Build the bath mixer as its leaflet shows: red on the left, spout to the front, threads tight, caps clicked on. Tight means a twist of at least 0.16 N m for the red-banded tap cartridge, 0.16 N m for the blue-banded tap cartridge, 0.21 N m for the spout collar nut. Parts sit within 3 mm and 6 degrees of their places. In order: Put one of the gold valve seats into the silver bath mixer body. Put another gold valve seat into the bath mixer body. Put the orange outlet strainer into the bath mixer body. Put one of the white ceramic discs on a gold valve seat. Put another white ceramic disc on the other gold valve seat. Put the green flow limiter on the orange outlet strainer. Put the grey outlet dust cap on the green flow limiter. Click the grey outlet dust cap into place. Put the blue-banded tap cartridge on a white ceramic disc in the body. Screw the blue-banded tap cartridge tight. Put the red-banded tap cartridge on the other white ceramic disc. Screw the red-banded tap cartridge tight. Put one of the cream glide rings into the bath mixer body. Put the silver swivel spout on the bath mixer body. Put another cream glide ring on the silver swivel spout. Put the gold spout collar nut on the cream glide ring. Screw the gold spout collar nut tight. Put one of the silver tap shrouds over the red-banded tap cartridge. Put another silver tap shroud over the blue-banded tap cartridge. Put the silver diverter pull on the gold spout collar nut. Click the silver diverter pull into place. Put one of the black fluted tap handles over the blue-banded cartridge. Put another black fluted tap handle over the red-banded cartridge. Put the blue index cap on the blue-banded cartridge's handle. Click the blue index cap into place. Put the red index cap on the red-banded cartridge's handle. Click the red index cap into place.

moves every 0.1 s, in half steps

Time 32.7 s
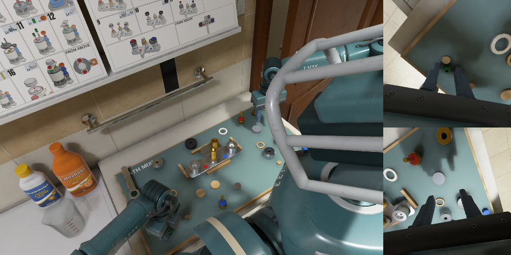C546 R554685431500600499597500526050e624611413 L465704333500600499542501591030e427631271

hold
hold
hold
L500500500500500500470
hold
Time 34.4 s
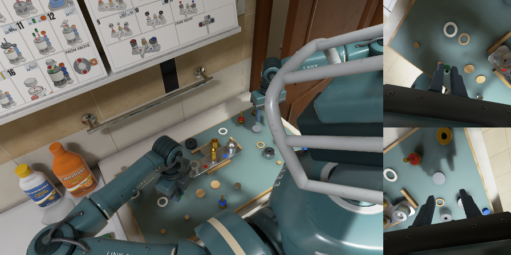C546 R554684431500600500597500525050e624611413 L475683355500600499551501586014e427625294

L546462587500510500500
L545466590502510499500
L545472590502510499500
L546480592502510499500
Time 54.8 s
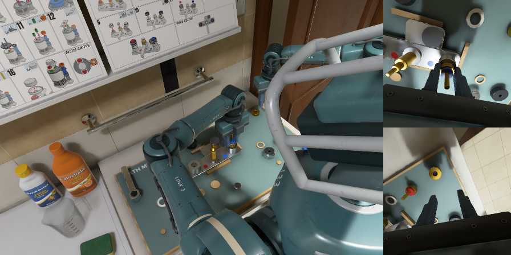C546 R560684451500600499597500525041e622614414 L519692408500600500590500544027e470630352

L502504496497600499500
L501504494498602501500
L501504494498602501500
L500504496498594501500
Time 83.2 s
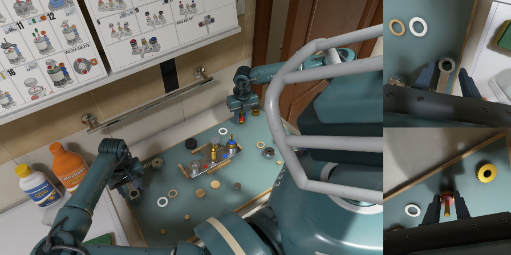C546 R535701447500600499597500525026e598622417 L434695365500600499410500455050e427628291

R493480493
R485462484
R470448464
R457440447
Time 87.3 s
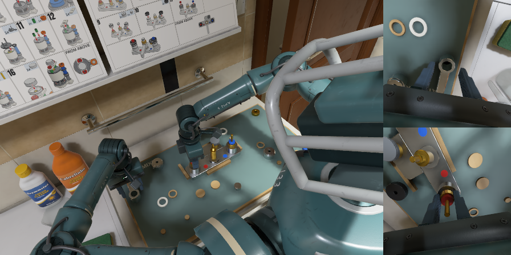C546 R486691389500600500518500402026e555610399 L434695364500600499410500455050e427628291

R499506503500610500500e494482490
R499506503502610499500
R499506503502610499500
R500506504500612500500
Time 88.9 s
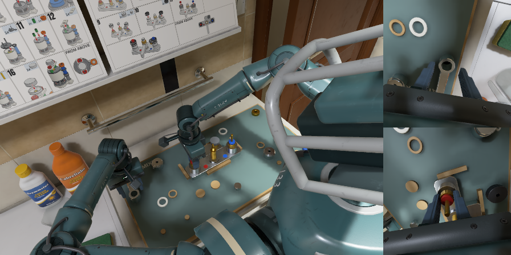C546 R485691389500600500458500591026e551601392 L434695364500600499410500455050e427628291

hold
R503506505502500499510
hold
hold
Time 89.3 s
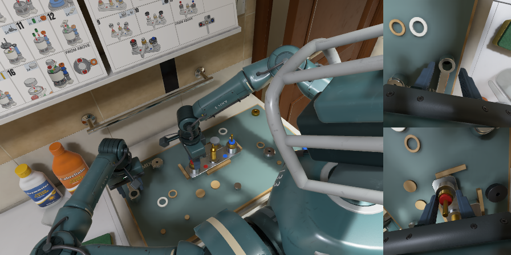C546 R486692390500600500458500591036e551601392 L434695365500600499410499455050e427628291

hold
R501500497500492500500
R500500500500454500500
R500500500499414498500
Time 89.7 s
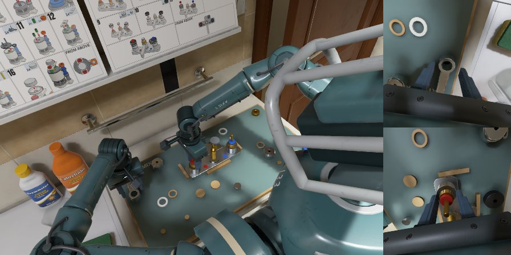C546 R486692390501600500438500578036e551601393 L434695365500600499410500455050e427628291

R500500500499396498500
R500500500500392500500
R500500500500390500500
R500500500500390500500
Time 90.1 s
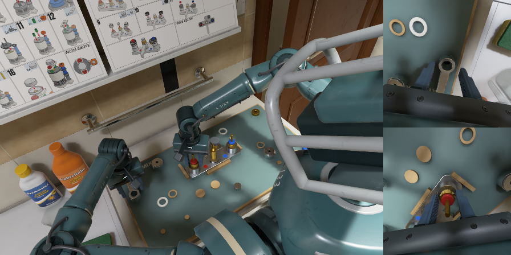C546 R486692390501600500400501508036e553606396 L434695365500600499410500455050e427628291

R498500501500392500500
R500500500500392500500
R500500500500392500500
R500500500500392500500
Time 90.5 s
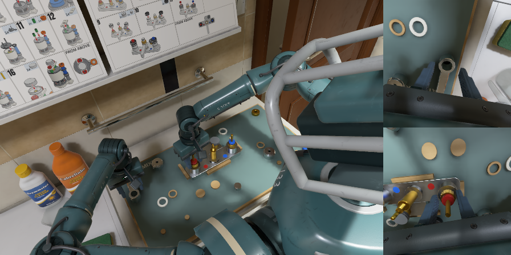C546 R486692390500600500426500432036e555610399 L434695365500600499410500455050e427628291

R499500498500392500500
R499500498500392500500
R500500500500392500500
R501500502500392500500e502506503
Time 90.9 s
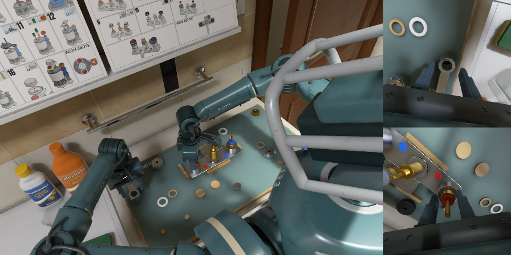C546 R486692390500600500499500400036e556613400 L434695365500600499410500455050e427628291

R500500500499392498500
R499500498502392499500
R499500498500392500500
R501498502500390500500
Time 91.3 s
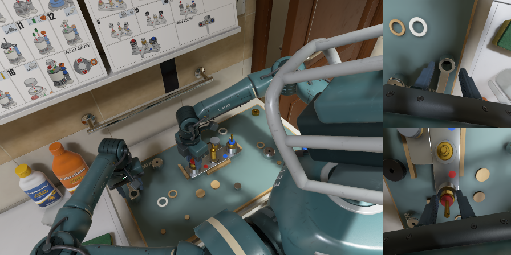C546 R486691390500600500572500431036e556615401 L434695365500600499410500455050e427628291

R500500500500390500500
R500500500500392500500
R500500500500392500500
R500500500501392497500
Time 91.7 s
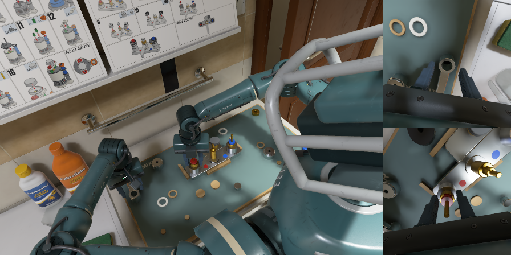C546 R486691390500600500600500506036e557618402 L434695365500600499410500455050e427628291

R500500500501392497500
R500500500500392500500
R500500500500392500500
R500500500500392500500e497500499
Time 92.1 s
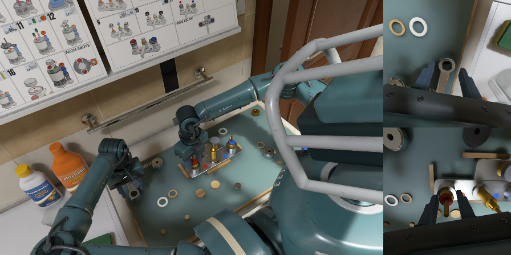C546 R486691390501600500564500577036e557620402 L434695365500600499410499455050e427628291

R500500500500392500500
R498500501500400500500
R500500500500436500500
hold
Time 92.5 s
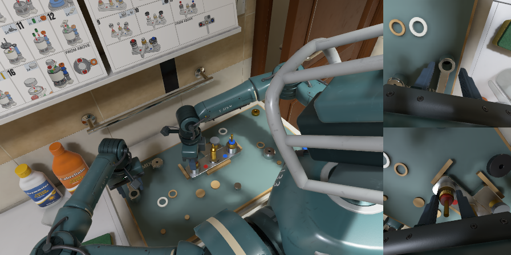C546 R486691390500600500510500599036e557620402 L434695365500600499410500455050e427628291

hold
hold
R500500500500500500464
hold
hold
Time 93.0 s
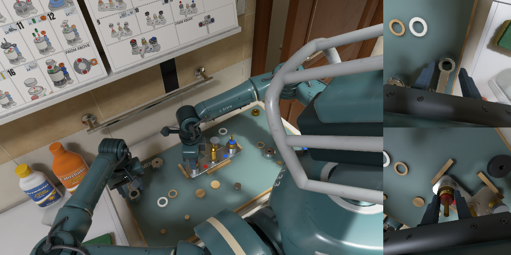C546 R486691390500600500510500600027e557620402 L434695365500600499410500455050e427628291

hold
hold
hold
R498500501500524500500
R498500501500568500500
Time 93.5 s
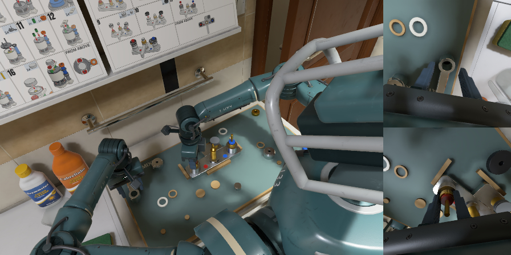C546 R486691390500600500524500597026e557620402 L434695365500600499410499455050e427628291

R501500502500598500500
R501500502500608500500
R501500502500610500500
R499500503500608500500
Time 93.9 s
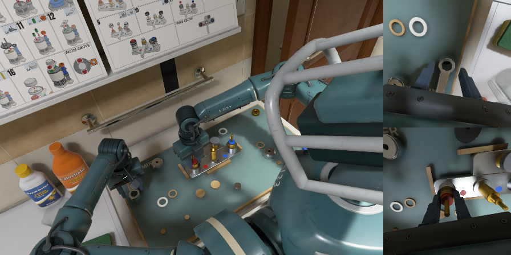C546 R486691389501600500587500550026e557619402 L434695365500600499410500455050e427628291

R499500503500608500500e495488496
R501500502500608500500
R501500502500608500500
R501500502500608500500
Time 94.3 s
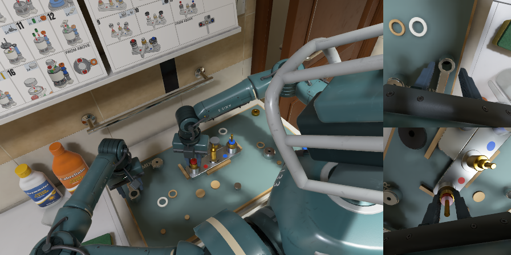C546 R486691389501600500596499472026e556617401 L434695365500600499411500455050e427628291

R501500502501610502500
R501500502501610502500e498484497
R501500502500608500500
R501500502500608500500
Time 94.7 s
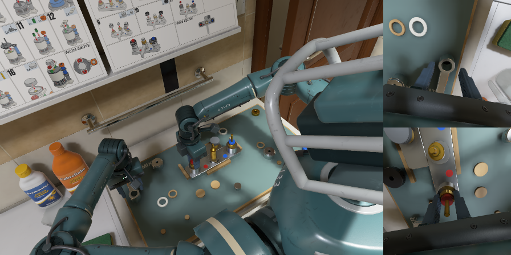C546 R486691389501600500544499410026e556615401 L434695365500600499410500455050e427628291

R501500502501608502500
R501500502501608502500
R501500502500608500500
R501502502500608500500e495480492
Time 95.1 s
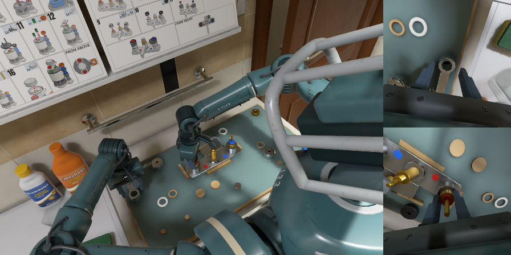C546 R486691389500600500465500406026e555613400 L434695365500600499410500455050e427628291

R501502502502608499500
R501502502500610500500
R501502502500610500500
R501502502500608500500
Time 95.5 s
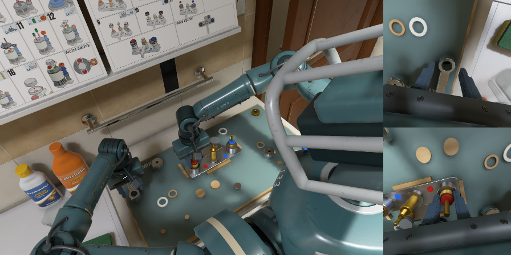C546 R486691389500600500408500462026e554609398 L434695365500600499410500455050e427628291

R501502502500608500500
R501502502500608500500
R502502503500608500500
R502502503502608499500
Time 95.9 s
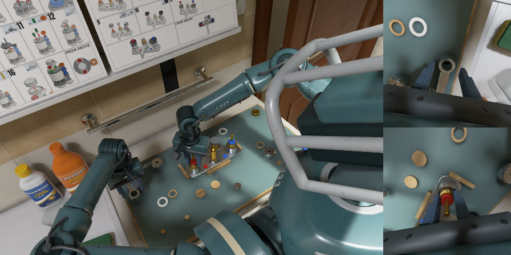C546 R486691389500600500409501541026e553606396 L434695364500600499410500455050e427628291

R502502503502608499500
R502502503500608500500
R502502503502584499500
R502502503502542499500
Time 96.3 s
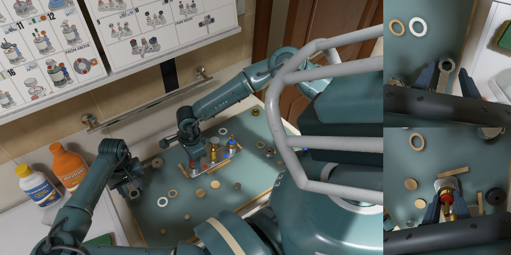C546 R486691389501600500454501589026e552602394 L434695364500600499410500455050e427628291

hold
hold
R502502503502498499510
R502502503502498499509
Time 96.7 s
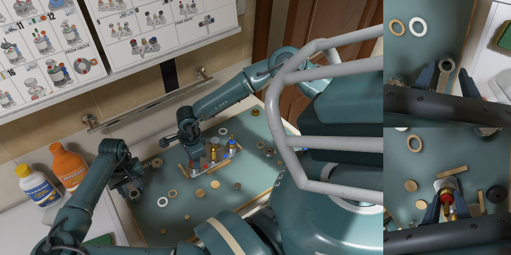C546 R486692390501600500456500590032e551602393 L434695365500600499410500455050e427628291

hold
hold
R499500498500492500500
R499500498500454500500
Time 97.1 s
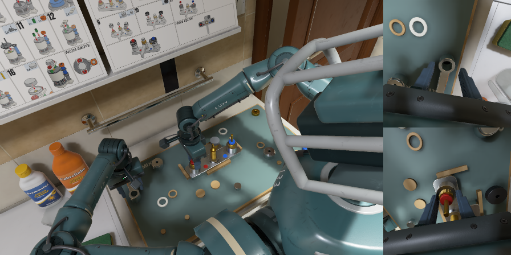C546 R486692390501600500450500586035e551602393 L434695365500600499410500455050e427628291

R500500500500414500500
R500500500500396500500
R499500498500392500500
R500500500499392498500
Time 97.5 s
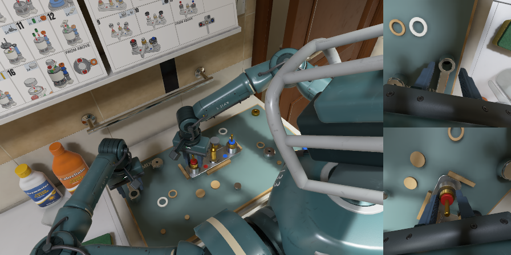C546 R486692390501600500404500526035e553606396 L434695365500600499410500455050e427628291

R500500500499392498500
R500500500500392500500e504510507
R499500498500392500500
R500500500500392500500
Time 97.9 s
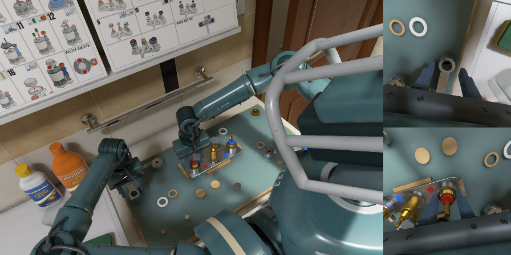C546 R486692390501600500415501448035e554609398 L434695365500600499410500455050e427628291

R500500500500392500500
R500500500500392500500
R499500498499392498500
R500500500499390498500
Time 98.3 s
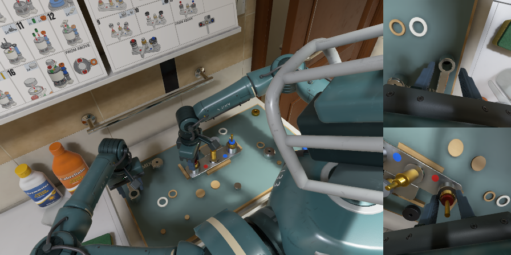C546 R486692390501600500480500402035e555613400 L434695365500600499410500455050e427628291

R501500502500392500500
R500500500500392500500
R500500500500392500500
R499500498500392500500
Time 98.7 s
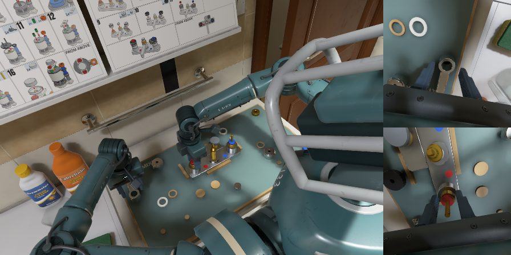C546 R486692390501600500558500419035e556616401 L434695365500600499410500455050e427628291

R500500500500392500500e501504502
R500500500500392500500
R500500500500390500500
R500500500500392500500
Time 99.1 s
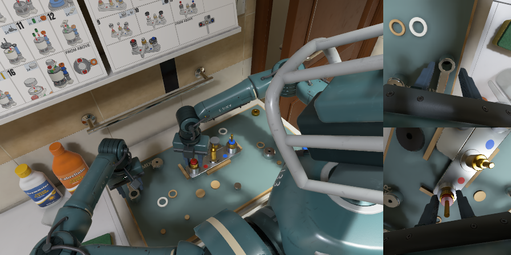C546 R486692390500600500599500488035e557617402 L434695365500600499410500455050e427628291

R500500500500392500500
R500500500502392499500
R500500500502392499500
R500500500499392498500
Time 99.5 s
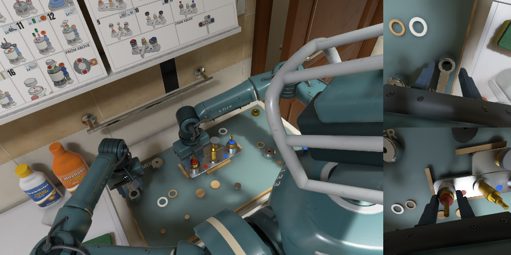C546 R486692390500600500577499564035e557619402 L434695365500600499410500455050e427628291

R500500500499392498500
R500500500500392500500
R500500500500398500500
R500500500500436500500
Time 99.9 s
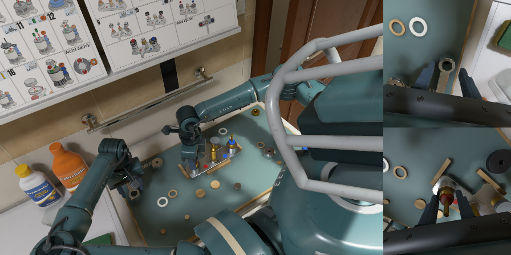C546 R486692390501600500512500599035e558621402 L434695365500600499410500455050e427628291

hold
hold
R500500500500500500500
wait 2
R500500500500500500464
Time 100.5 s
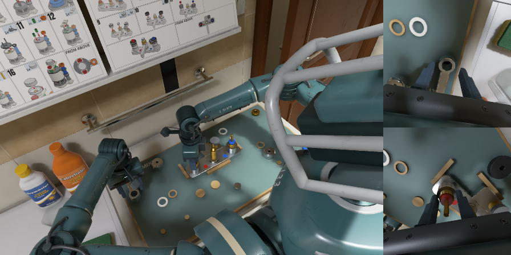C546 R486692390500600500508500600035e558621402 L434695365500600499410500455050e427628291

hold
hold
hold
R498500501502508499500
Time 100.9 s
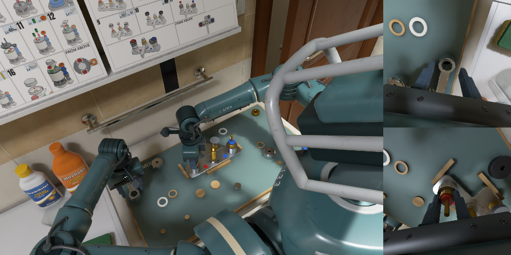C546 R486692390501600500509500600026e558621402 L434695365500600499410500455050e427628291

R498500501502546499500e498492497
R498500501501586502500
R498500501501604502500
R501500502501608502500
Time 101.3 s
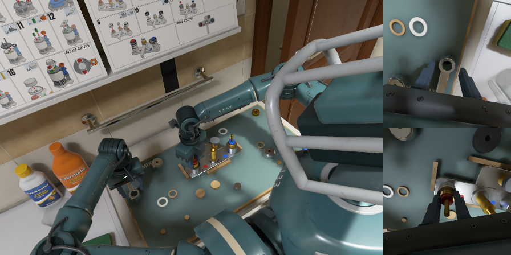C546 R486692390501600500566500575026e557620402 L434695365500600499410500455050e427628291

R499500503500610500500
R499500503500610500500e495486496
R499500503501608502500
R501500502502608499500
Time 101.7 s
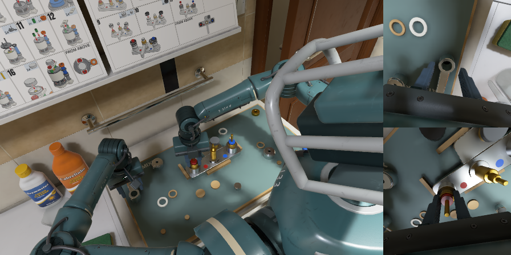C546 R486692389501600500600499503026e557618402 L434695364500600499411500455050e427628291

R501500502500608500500
R501500502501608502500
R501500502500610500500
R501500502500610500500
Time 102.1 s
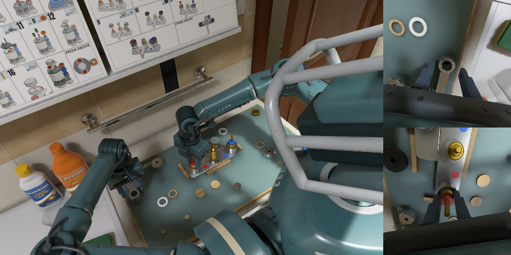C546 R486692389500600499570499428026e556617401 L434695365500600499411500455050e427628291

R501500502502608499500
R501500502502608499500e496482493
R501500502500608500500
R501500502500608500500
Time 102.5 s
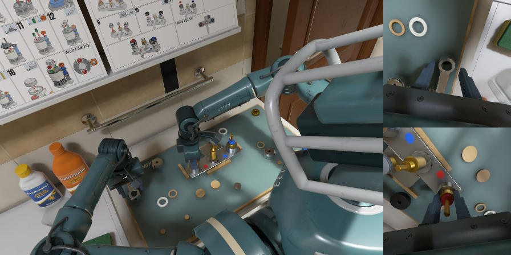C546 R486692390501600500496500400026e556614400 L434695365500600499410500455050e427628291

R501502502502610499500
R501502502502610499500
R503502501501608502500
R503502501501608502500
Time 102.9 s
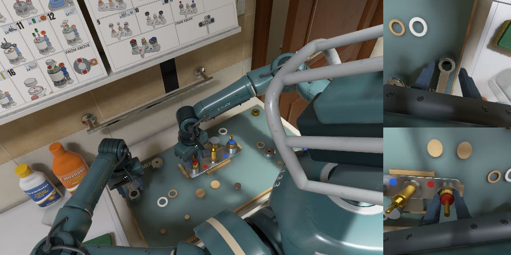C546 R486692390500600500424500435026e555611399 L434695365500600499410500455050e427628291

R503502501500608500500e494478490
R503502501499608498500
R503502501500610500500
R503502501500610500500
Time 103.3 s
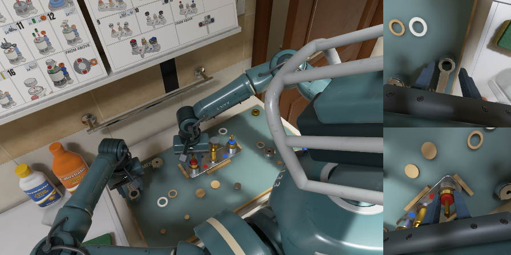C546 R486692390500600500401500512026e554607397 L434695365500600499411500455050e427628291

R501502502500608500500
R501502502500608500500
R501502502500608500500
R502502503500600500500
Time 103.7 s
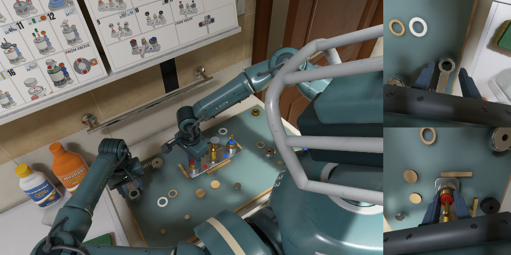C546 R486692389500600500440500580026e552604395 L434695364500600499410500455050e427628291

R502502503500562500500
R502502503502524499500
hold
hold
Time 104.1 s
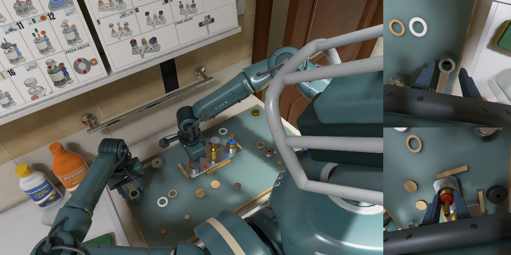C546 R486692389500600500457500590026e552602394 L434695365500600499410500455050e427628291

R502502503500498500510
hold
hold
hold
